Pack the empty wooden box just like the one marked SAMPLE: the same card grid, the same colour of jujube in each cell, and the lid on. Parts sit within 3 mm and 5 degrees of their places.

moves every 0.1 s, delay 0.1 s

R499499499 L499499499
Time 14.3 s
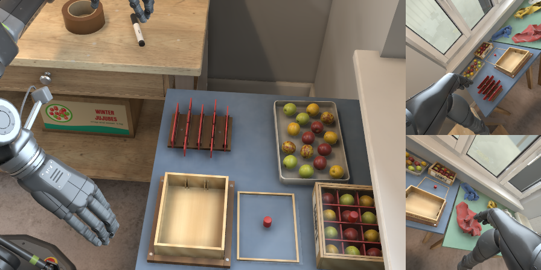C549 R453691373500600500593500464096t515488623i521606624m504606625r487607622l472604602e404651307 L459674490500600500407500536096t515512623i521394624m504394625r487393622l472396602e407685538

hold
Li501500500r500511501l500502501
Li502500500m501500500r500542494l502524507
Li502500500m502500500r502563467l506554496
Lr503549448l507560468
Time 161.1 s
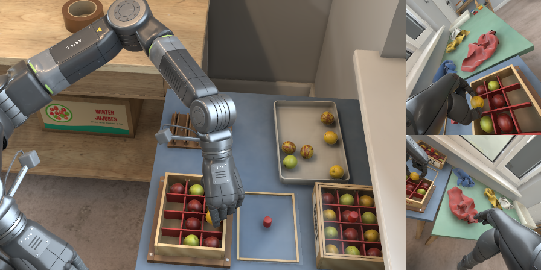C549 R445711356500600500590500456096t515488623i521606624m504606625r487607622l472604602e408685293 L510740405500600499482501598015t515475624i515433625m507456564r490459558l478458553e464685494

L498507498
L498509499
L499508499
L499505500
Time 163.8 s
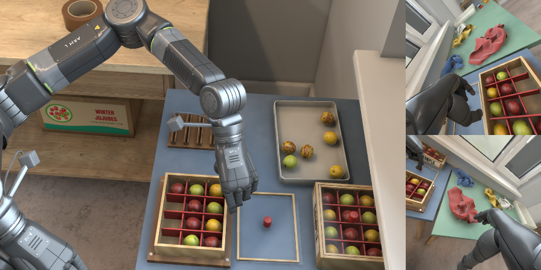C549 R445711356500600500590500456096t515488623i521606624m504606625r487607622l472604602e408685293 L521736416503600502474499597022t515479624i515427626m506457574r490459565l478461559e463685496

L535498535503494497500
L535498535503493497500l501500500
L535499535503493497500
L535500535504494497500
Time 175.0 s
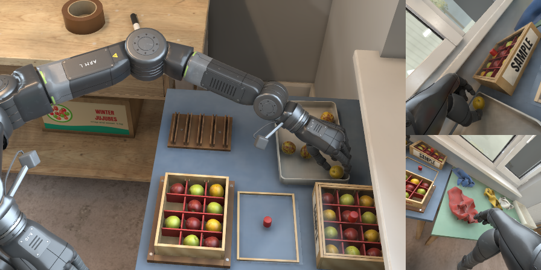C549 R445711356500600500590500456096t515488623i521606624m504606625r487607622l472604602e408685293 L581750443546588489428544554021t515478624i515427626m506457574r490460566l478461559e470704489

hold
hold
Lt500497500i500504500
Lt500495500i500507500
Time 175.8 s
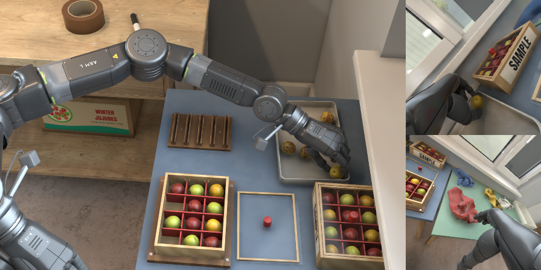C549 R445711356500600500590500456096t515488623i521606624m504606625r487607622l472604602e408685293 L581750443546588489428544554017t515476625i515432625m506457574r490460566l478461559e470704489

L498497500t501492498
L498489500i501507499m500500497r500500497
L497478499m500500497r500500497l500500498
L491467496501503502500m500500497l500500498
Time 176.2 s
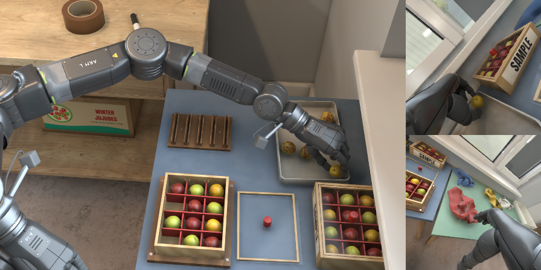C549 R445711356500600500590500456096t515488623i521606624m504606625r487607622l472604602e408685293 L581747443546588489428544554015t515475624i515433626m507457570r491460562l479461556e470702490

L482463495502507505500m500500497r500500497l500499498
L469469492502510506500
L457479488502512507500m500500497r500499498l500499498
L450488486503512507500
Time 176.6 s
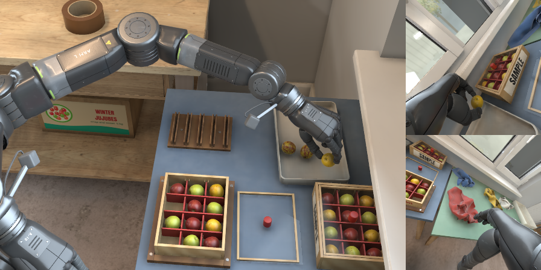C549 R445711356500600500590500456096t515488623i521606624m504606625r487607622l472604602e408685292 L571735440539591487432538562015t515475624i515433626m507457567r491460559l479460554e467696493

L448493485503512507500
L447497485503512507500m500499499r499499499l500499499
L448498485503512507500
L448499485504512507500
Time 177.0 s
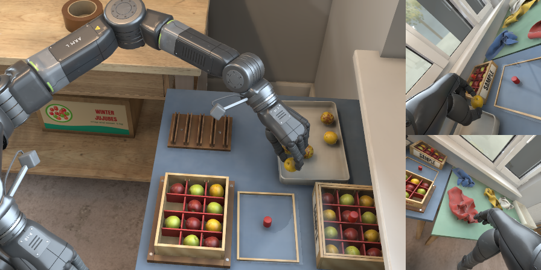C549 R445711356500600500590500456096t515488623i521606624m504606625r487607622l472604602e408685292 L546733434526595485442528577016t515475624i515433626m507456565r490459558l478459552e458691505

L449499485504512507500
L449499485504512507500
L448499485504512507500
L448499484505512506500
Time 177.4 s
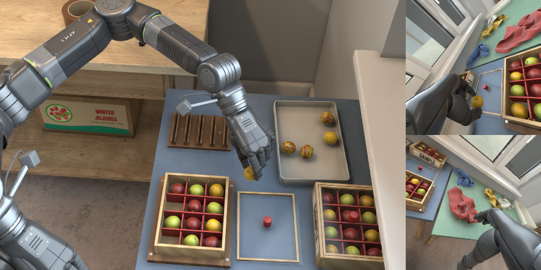C549 R445711356500600500590500456096t515488623i521606624m504606625r487607622l472604602e408685292 L524733428515598488454518587016t515475624i515433626m507456565r490459558l478459552e453690511

L448499484505512506500
L447500484505512506500e497500503
L448501485506512506500
L452504486506511505500
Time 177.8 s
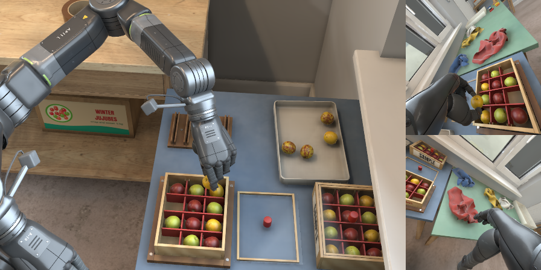C549 R445711356500600500590500456096t515488623i521606624m504606625r487607622l472604602e408685292 L505734422507600493467509594016t515475624i515433626m507456565r490459558l478459552e451690512

L457508486505510504500
L469513490504508504500
L482516494502506503500
L492511497
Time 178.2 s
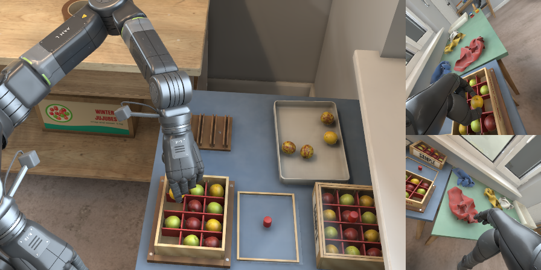C549 R445711356500600500590500456096t515488623i521606624m504606625r487607622l472604602e408685292 L489738418501600500480500598016t515475624i515433626m507456565r490459558l478459552e451688512

hold
hold
hold
L499503500
L499508500
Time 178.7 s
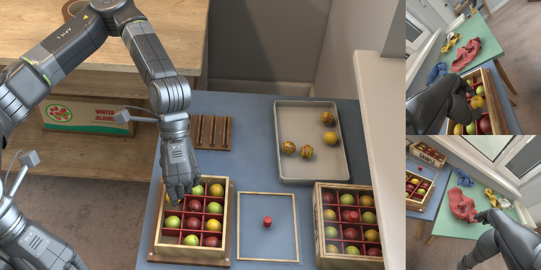C549 R445711356500600500590500456096t515488623i521606624m504606625r487607622l472604602e408685293 L488740418500600500481500598016t515475624i515433626m507456565r490459558l478459552e452689512

L498510500
L498508499
L499504499
hold
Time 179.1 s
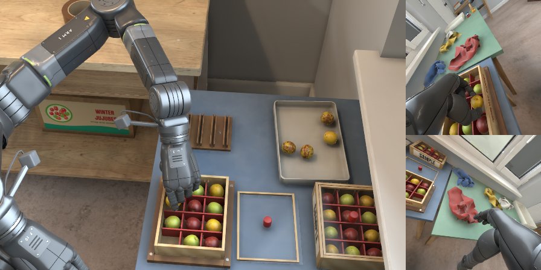C549 R445711356500600500590500456096t515488623i521606624m504606625r487607622l472604602e408685293 L488745418500600500481500598016t515475624i515433626m507456565r490459558l478459552e452690512

L499499500
hold
Lt500495499i500506498r500499500
Lt500498500i500502500
Lt500501500i500499500r500501500
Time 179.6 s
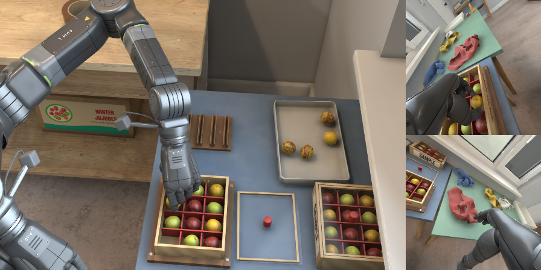C549 R445711356500600500590500456096t515488623i521606624m504606625r487607622l472604602e408685293 L488745418500600500481500598016t515475624i515433625m507456565r490458558l478459552e452690512

L499498499t500501500i500499500r500501500
Lt500502500i500498500
Lt500502500i500498500
L499498500t500502500i500497500
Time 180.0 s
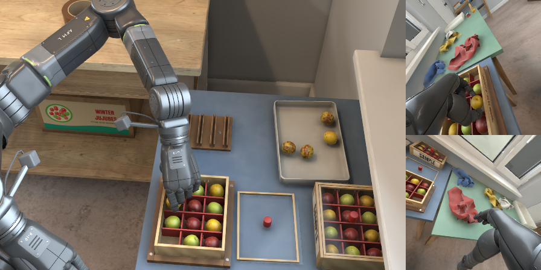C549 R445711356500600500590500456096t515488623i521606624m504606625r487607622l472604602e408685293 L488745418500600499481501598019t515477624i515431626m507456565r490459558l478459552e452690512

Lt500501500i500497500m500501505r500500503l501502503
Lm500501507l500501503
Lm500501507l501502504
Lm500500504r500500502l501502503
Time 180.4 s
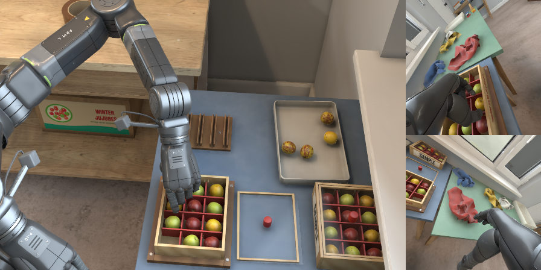C549 R445711356500600500590500456096t515488623i521606624m504606625r487607622l472604602e408685293 L488745418500600499481501598022t515478624i515427626m507457570r490459560l478460555e452690512

Lm500500503r500500502l501501503
L499496500r500500502l500500502
L499488500r500500502
L502481501500499499500r500500502l500500501
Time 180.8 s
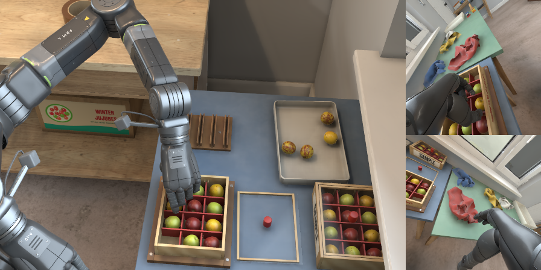C549 R445711356500600500590500456096t515488623i521606624m504606625r487607622l472604602e408685293 L488744418500600499481500598022t515479624i515427626m507457574r490459563l479461558e452690512

L514481508499495497500r500500502l500500501
L528485516497492496500r500500502l500500501
L538491523496490495500
L544495526496489494500e496511507
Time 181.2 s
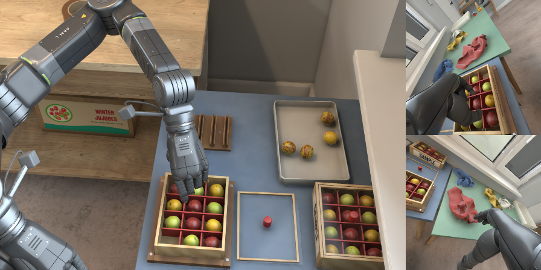C549 R445711356500600500590500456096t515488623i521606624m504606625r487607622l472604602e408685293 L497737422504600497473505596022t515479624i515427626m507457574r490459565l478461559e449690514

L546497527497489493500
L546498527497489493500
L545499526497488493500
L545499527497488492500
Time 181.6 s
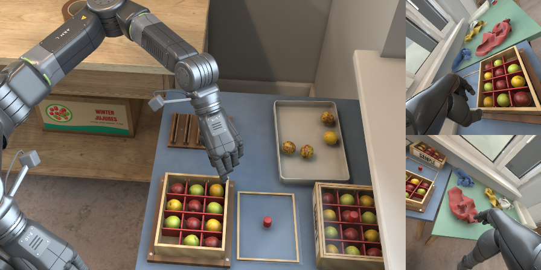C549 R445711356500600500590500456096t515488623i521606624m504606625r487607622l472604602e408685292 L518736434514599493458513590022t515479624i515427626m507457574r490459566l478461559e448694516

L545499527498489492500
L546499526498488492500
L546498525498488492500
L545499526498488492500
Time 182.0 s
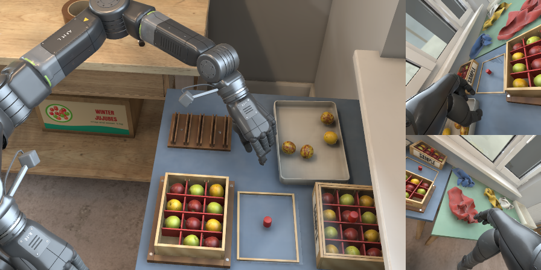C549 R445711356500600500590500456096t515488623i521606624m504606625r487607622l472604602e408685292 L538737446526596492445521581022t515479624i515427626m507457574r490459566l478461559e451694514

L546499526499489492500
L545499525499489492500
L545498524499488492500
L546499525500488491500
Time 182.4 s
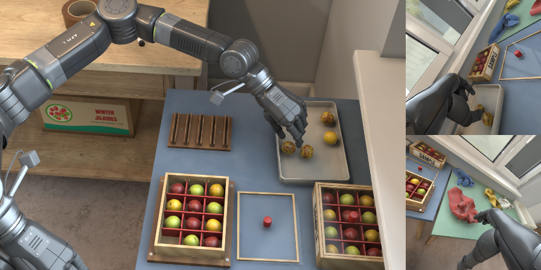C549 R445711356500600500590500456096t515488623i521606624m504606625r487607622l472604602e408685292 L559737457537593496435529570022t515479624i515427626m507457574r490459566l478461559e456695508

L544503524500489491500
L539507521500489492500
L530512516500491494500
L518513509501494495500
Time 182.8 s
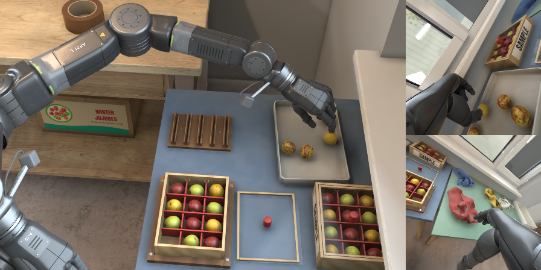C549 R445711356500600500590500456096t515488623i521606624m504606625r487607622l472604602e408685292 L577739468547588502428537559022t515479624i515427626m507457574r490459566l478461559e464699500

L508509504501496497500
hold
hold
hold
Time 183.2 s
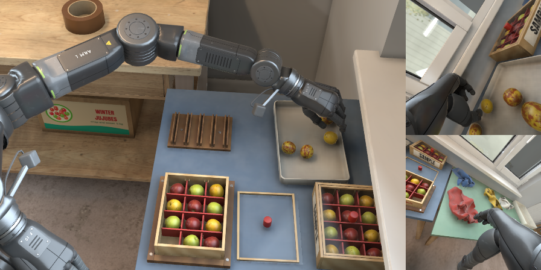C549 R445711356500600500590500456096t515488623i521606624m504606625r487607622l472604602e408685292 L581743470549587505426539556022t515479624i515427626m507457574r490459566l478461559e465700498

hold
hold
L498506498
L498514497499501500500
L498517498
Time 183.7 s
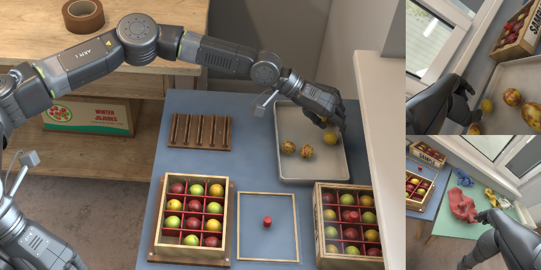C549 R445711356500600500590500456096t515488623i521606624m504606625r487607622l472604602e408685292 L581745469549587505427539556022t515479624i515427626m507457574r490459566l478461559e465702498

L499514500
L498507500
L498501499
hold
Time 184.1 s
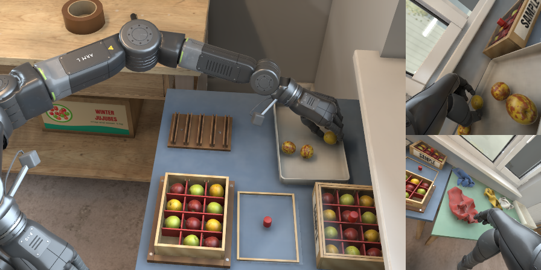C549 R445711356500600500590500456096t515488623i521606624m504606625r487607622l472604602e408685292 L581751469549587504427539556022t515479624i515427626m507457574r490459566l478461559e465704498

hold
Lt500498500i500504499
Lt500495500i500507499
hold
L498498499t500496500i500504500
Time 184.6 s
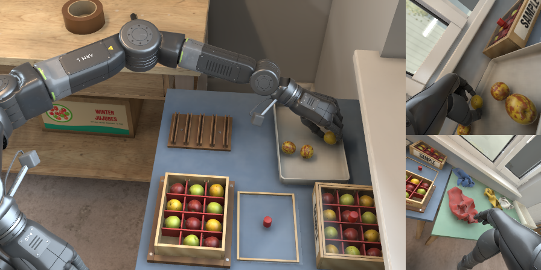C549 R445711356500600500590500456096t515488623i521606624m504606625r487607622l472604602e408685292 L581751469549587504427539556017t515476624i515431625m507457574r490459566l478461559e465705498

Lt501497499i501502499
Lt501494499i501506499m500500497r500500497l501499498
L499496499
L499489499t500494499i500506499m500500497r500500497l501500497
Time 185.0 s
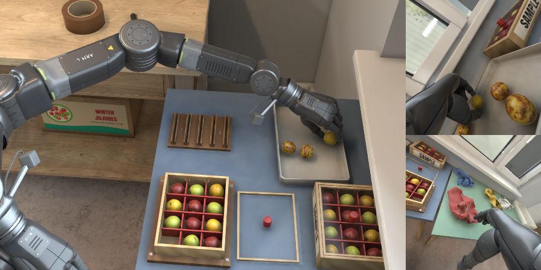C549 R445711356500600500590500456096t515488623i521606624m504606625r487607622l472604602e408685292 L581751469549587504427539556016t515475624i516432625m507457572r490459564l479461558e465704498

L498479499t500493499i500507499m500500497r500500497l500500498
L494471497500505500500m500500497l500500498
L489468493500512502500m500500497r500500497l500500498
L481472487499516503500i501507498m500500497l500499498
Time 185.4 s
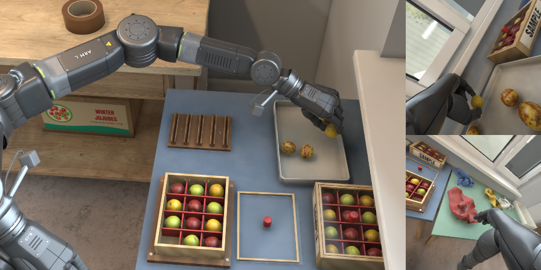C549 R445711356500600500590500456096t515488623i521606624m504606625r487607622l472604602e408685292 L579740468548587500431538562015t515475624i515432626m507457568r490459561l479461555e464702499

L474478481499517503500
L469485478499518503500m500499498r500499498l500499498
L467490475499518504500
L466495475500518504500
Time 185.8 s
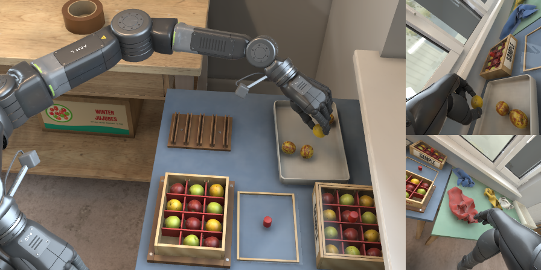C549 R445711356500600500590500456096t515488623i521606624m504606625r487607622l472604602e408685292 L567734459543590487447536577016t515475625i515433625m507456565r490459558l478459553e461701504

L466497474500518504500
L467499475500518504500
L467499474500518504500
L466499474500519504500
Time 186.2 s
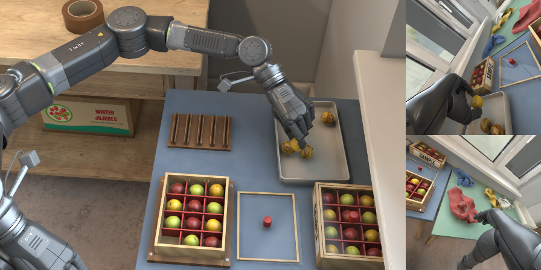C549 R445711356500600500590500456096t515488623i521606624m504606625r487607622l472604602e408685292 L553734447533592477468534588016t515475625i515433625m507456565r490459558l478459552e459701506

L466499474501519504500
L467499474501518504500
L468498474501518504500
L468498474502518504500
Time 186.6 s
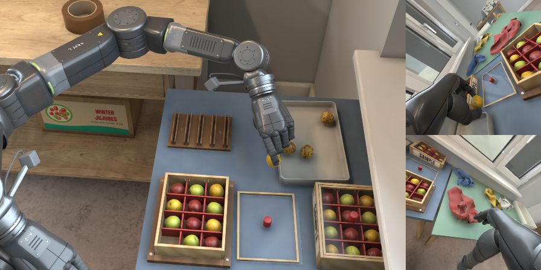C549 R445711356500600500590500456096t515488623i521606624m504606625r487607622l472604602e408685292 L539734436521593471491531595016t515475625i515433625m507456565r490459558l478459552e460701505

L467499474502518504500
L467499474502518504500
L467498474502518503500
L468498474502518503500
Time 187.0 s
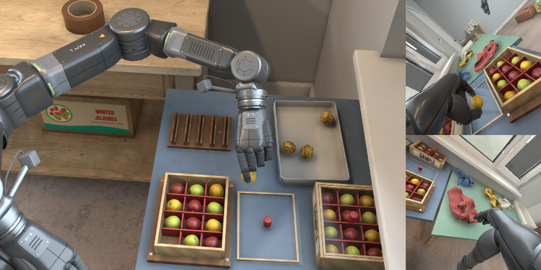C549 R445711356500600500590500456096t515488623i521606624m504606625r487607622l472604602e408685292 L525734425509595470515528595016t515475625i515433625m507456565r490459558l478459552e462700502

L467498473502518503500
L467499474503518503500
L467498474503518502500
L468498473503518502500
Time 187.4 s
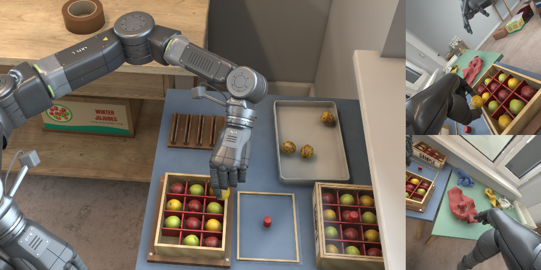C549 R445711356500600500590500456096t515488623i521606624m504606625r487607622l472604602e408685292 L512734416499596473536526589016t515475625i515433625m507456565r490459558l478459552e465699498

L467499473503518502500
L467500473503518502500
L467501474503517501500
L469503475503516501500
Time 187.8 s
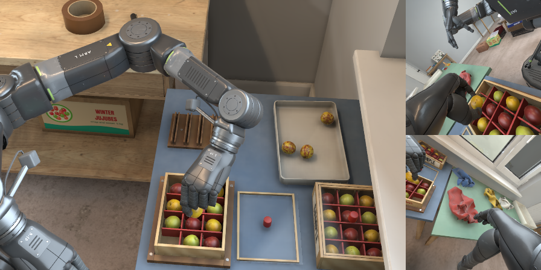C549 R445711356500600500590500456096t515488623i521606624m504606625r487607622l472604602e408685293 L496734403489597480561523576016t515475625i515433625m507456565r490459558l478459552e470697488

L473505478503515501500
L480509484502512501500
L488512490501508501500
L495508496501504500500
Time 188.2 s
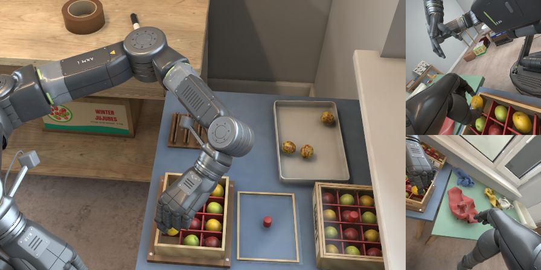C549 R445711356500600500590500456096t515488623i521606624m504606625r487607622l472604602e408685293 L488738397485598485573521565016t515475625i515433625m507456565r490459558l478459552e472697481

hold
L499498500500500500500
hold
L499500500
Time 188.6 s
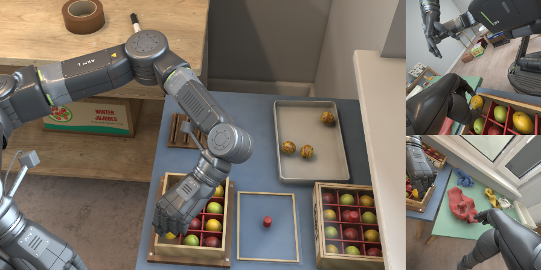C549 R445711356500600500590500456096t515488623i521606624m504606625r487607622l472604602e408685293 L487739396484598486574521564016t515475625i515433625m507456565r490459558l478459552e473698480

L498503501
L497507502
L498509501
L498509500
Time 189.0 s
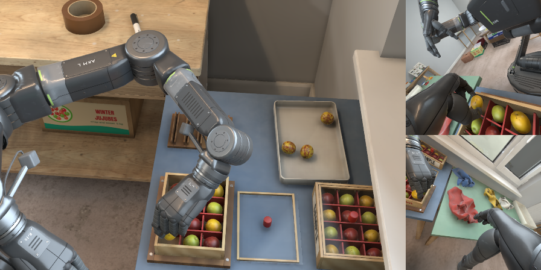C549 R445711356500600500590500456096t515488623i521606624m504606625r487607622l472604602e408685293 L487741397484598486574521564016t515475625i515433625m507456565r490459558l478459552e473698480

L499505500
L499501500
hold
hold
Lt500496499i501503499
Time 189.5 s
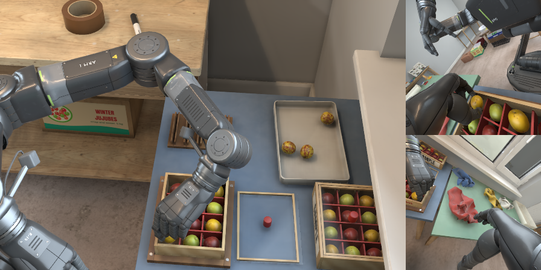C549 R445711356500600500590500456096t515488623i521606624m504606625r487607622l472604602e408685293 L487744397484598486574521564016t515475625i515433625m507456565r490459558l478459552e473699480

Lt500501500i500501500
Li500499500
L499498500t500502500i500498500
Lt500502500i500498500
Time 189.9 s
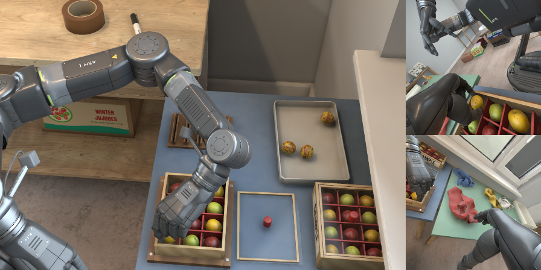C549 R445711356500600500590500456096t515488623i521606624m504606625r487607622l472604602e408685293 L487744397484598486574521564019t515477625i515431625m507456565r490459558l478459552e473699480

Lt500503500i500498500
Lt500502500i500498500m500501504r500500502l500501502
Lm499500506l501502503
Li500499500m499500506r500501506l500501505
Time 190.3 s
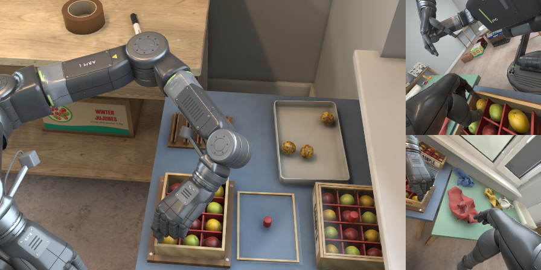C549 R445711356500600500590500456096t515488623i521606624m504606625r487607622l472604602e408685293 L487744397484598486574521564022t514479625i515429625m507457569r490459559l479461554e473699480

L499498500m500500505
L499495500m500500502r500501504l500500503
L499490500t501500500m500500502
L499486500r500500502l501500502
